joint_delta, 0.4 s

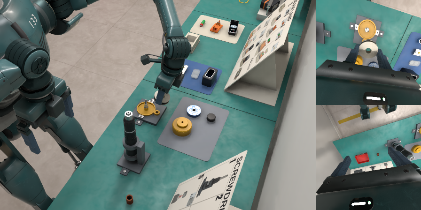R joints 115 45 -87 124 -63 97 -98, 323 -142 1088, 0 0 -100, 0 100 0, 110. L joints 104 52 -118 104 -75 77 -130, 412 249 893, -19 -4 -98, -6 100 -3, 51. Torso joints 376. Base. Camera 758 -466 1692, -31 61 -73, 89 46 1

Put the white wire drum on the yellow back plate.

R500499499500499500500500 L543556458718334435684490 B500500500
